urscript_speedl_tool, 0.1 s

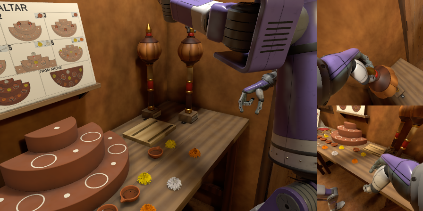R 380 396 919, -16 91 -39, -93 0 38, 28, tips 15 17 124, 15 77 126, 6 43 75, -10 40 66. L 155 81 1186, 0 100 0, -75 0 -67, 20, tips 15 -30 124, 24 -65 125, 7 -66 125, -10 -43 56. Base. Camera 562, -1 37 93, 100 2 0

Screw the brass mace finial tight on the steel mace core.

speedl(in_tool([0.000, 0.000, 0.000, 0.00, 0.00, 0.00]), a=5) # right
rq_move(182) # right
set_thumb([0.000, 0.000, 0.000]) # right
set_index([0.000, 0.000, 0.000]) # right
set_middle([0.000, 0.000, 0.000]) # right
set_ring([0.000, 0.000, 0.000]) # right
speedl(in_tool([-0.003, -0.006, 0.000, 0.00, 0.00, -1.17]), a=5) # left
rq_move(237) # left
set_thumb([-0.007, 0.135, 0.055]) # left
set_index([0.011, -0.075, 0.025]) # left
set_middle([0.005, -0.076, 0.030]) # left
set_ring([0.000, 0.000, 0.000]) # left
set_base([0.000, 0.000, 0.00])
